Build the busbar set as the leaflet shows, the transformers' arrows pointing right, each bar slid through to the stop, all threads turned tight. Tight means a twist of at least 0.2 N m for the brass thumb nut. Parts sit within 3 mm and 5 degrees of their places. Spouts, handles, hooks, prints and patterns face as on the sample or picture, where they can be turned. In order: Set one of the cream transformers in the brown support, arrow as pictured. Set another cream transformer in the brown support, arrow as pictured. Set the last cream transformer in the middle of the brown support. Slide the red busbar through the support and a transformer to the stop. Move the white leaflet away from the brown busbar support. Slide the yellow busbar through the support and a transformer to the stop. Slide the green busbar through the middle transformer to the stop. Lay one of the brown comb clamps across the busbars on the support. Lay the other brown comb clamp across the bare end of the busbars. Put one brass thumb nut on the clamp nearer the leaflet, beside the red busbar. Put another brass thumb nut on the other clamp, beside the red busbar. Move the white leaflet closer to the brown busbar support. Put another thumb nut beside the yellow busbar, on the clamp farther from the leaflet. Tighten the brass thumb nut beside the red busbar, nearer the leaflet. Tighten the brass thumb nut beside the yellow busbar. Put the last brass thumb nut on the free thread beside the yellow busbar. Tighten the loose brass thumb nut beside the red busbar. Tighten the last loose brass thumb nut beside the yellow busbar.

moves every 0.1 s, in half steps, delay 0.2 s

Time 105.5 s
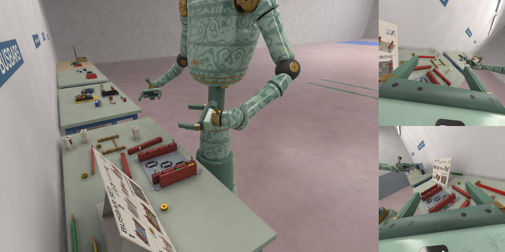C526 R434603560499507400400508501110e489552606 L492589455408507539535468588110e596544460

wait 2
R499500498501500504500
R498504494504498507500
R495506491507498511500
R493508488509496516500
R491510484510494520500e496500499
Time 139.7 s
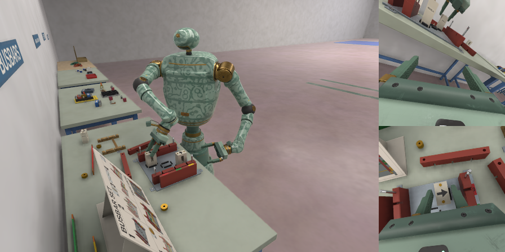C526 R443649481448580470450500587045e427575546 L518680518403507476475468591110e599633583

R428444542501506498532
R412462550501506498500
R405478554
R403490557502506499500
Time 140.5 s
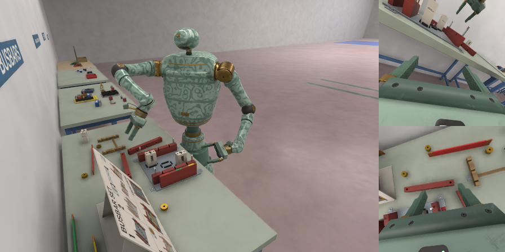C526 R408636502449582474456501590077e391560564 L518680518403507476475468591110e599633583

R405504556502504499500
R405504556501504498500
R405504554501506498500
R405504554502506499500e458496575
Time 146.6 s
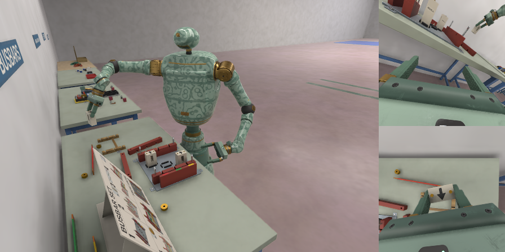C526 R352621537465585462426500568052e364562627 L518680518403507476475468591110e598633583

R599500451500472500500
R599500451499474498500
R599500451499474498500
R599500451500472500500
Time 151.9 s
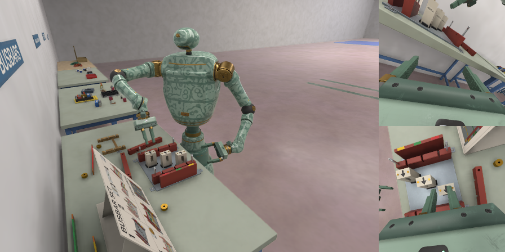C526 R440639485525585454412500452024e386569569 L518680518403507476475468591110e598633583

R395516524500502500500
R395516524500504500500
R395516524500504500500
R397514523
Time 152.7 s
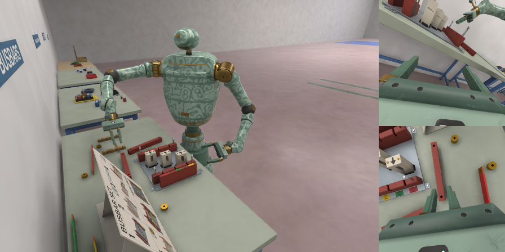C526 R393646497523585453410500457024e371575591 L518680518403507476475468591110e599633583

R397520523500502500500
R398524523498504501500
R408528520
R424530516501502502500
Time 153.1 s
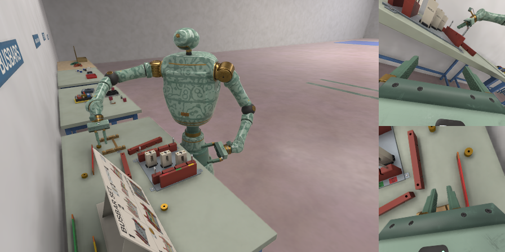C526 R370650502522585452409501459024e370580596 L518680518403507476475468591110e599633583

R447528512501502502500
R473524507
R486516504
hold
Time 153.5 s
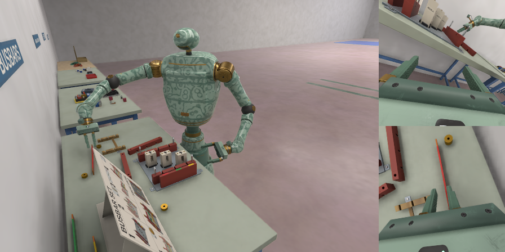C526 R355656506521585451408500460024e371585594 L518680518403508476475468591110e599633583

hold
hold
hold
hold
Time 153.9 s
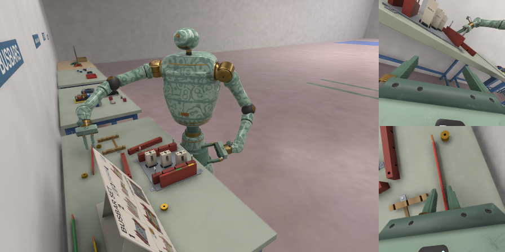C526 R354658506521585451408500460024e372585594 L518680518403507476475468591110e599633583

R501508502
R501520502
R502534501
R501540502
R501534502
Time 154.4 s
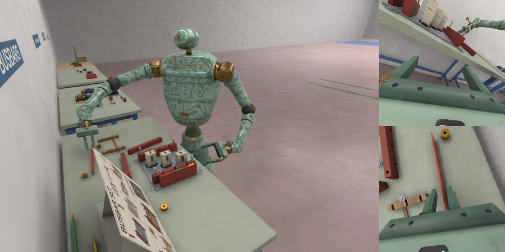C526 R354661506521585451408500460024e373588592 L518680518403507476475468591110e598633583

R500522500
R500510500
hold
hold
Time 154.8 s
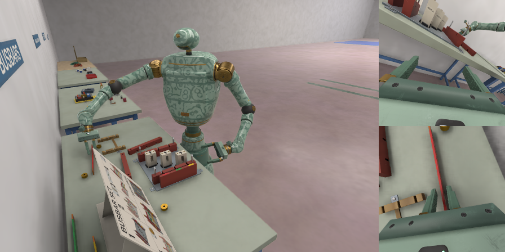C526 R354668506521585451408500460024e375591591 L518680518403507476475468591110e599633583

R501500502500500500476
hold
hold
hold
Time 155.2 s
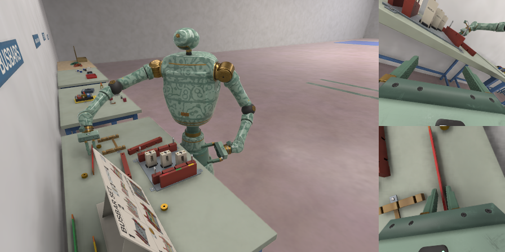C526 R354668506521585451408500460004e375591591 L518680518403507476475468591110e599633583

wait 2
R500490500
R500478500
R502454499
R507436502498498499500
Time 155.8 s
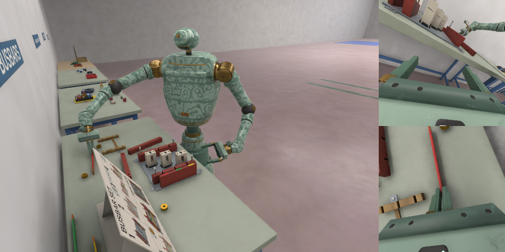C526 R354666506521585452408500460004e374590591 L518680518403507476475468591110e598633583

R523422510e472446536
R546418517500496500500
R569430525
R584448529498496499500
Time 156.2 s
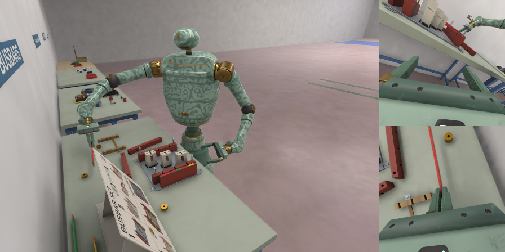C526 R359651508521585452409500459004e368579599 L518680518403507476475468591110e598633583

R593458531497496497500
R598464532499494498500
R598468534
R598468534499496498500
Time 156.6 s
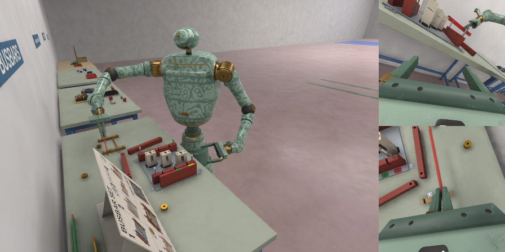C526 R379642515522585453410500457004e365572609 L518680518403507476475468591110e598633583

R598468534499494498500
R598470534
R598478534498496499500
R596492532498494499500
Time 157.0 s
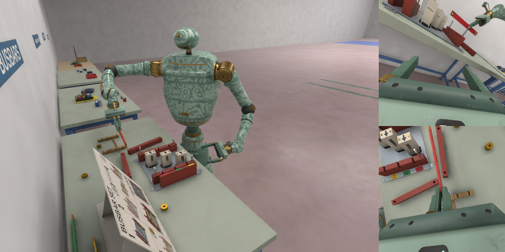C526 R400636522523586454411500454004e365569613 L518680518403507476475468591110e598633583

R576526527e503506481
R553560519499496498500
R527570509499496498500
R509564504499496498500
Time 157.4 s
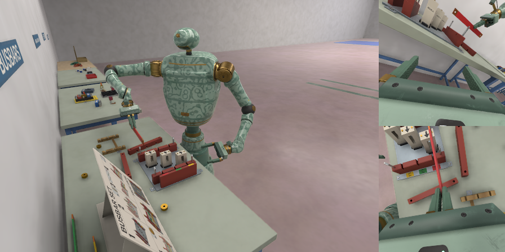C526 R417642527525585454412499452004e365571609 L518680518403507476475468591110e599633583

R501544502
R499526502
hold
hold
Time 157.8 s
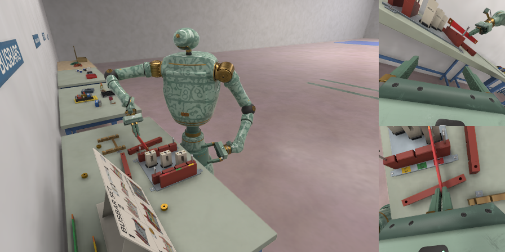C526 R418652528526585455413500450004e366576607 L518680518403508476475468591110e599633583

hold
R500498500
R500500500
R500504500
R500510500
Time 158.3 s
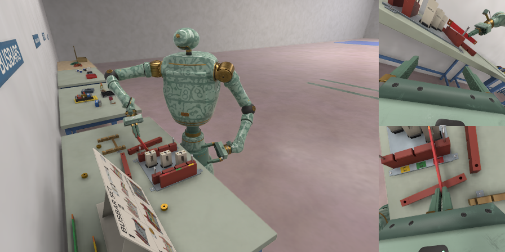C526 R418653528526585455413500450004e366577607 L518680518403507476475468591110e599633583

R502516499
R503518497
R506512490
R508506485
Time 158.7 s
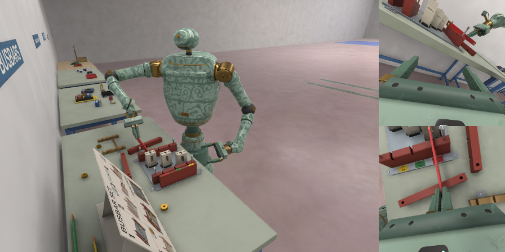C526 R418656527526585455413500450004e367579605 L518680518403507476475468591110e599633583

R512500482
R511498480
R516496475
R520496468498500499500
